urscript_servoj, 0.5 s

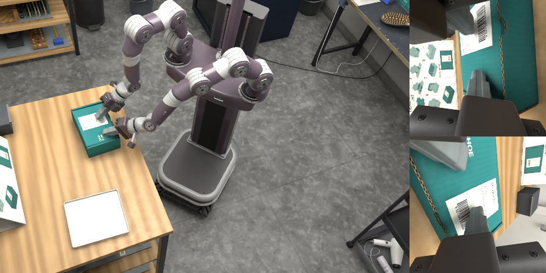R joints 22 19 57 104 15 -45 -90, 419 -376 896, 57 -42 -70, 57 -42 71, 0. L joints -43 52 52 42 -42 -31 -65, 470 -302 886, 35 -80 -48, -19 45 -88, 0. Torso joints 745. Base. Camera 1323 379 2400, -57 -16 -81, -44 89 13
servoj([0.3765, 0.3247, 1.0006, 1.8139, 0.2644, -0.7901, -1.5756]) # right
rq_move(255) # right
servoj([-0.7539, 0.9009, 0.9006, 0.7331, -0.7291, -0.5439, -1.1287]) # left
rq_move(255) # left
set_torso([0.745])
set_base([0.000, 0.000, 0.0000])

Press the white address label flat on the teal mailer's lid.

servoj([0.3952, 0.3988, 0.9725, 1.7284, 0.2557, -0.7494, -1.5894]) # right
rq_move(254) # right
servoj([-0.7542, 0.9138, 0.8919, 0.7324, -0.7385, -0.5326, -1.1195]) # left
rq_move(246) # left
set_base([0.000, 0.000, 0.0001])
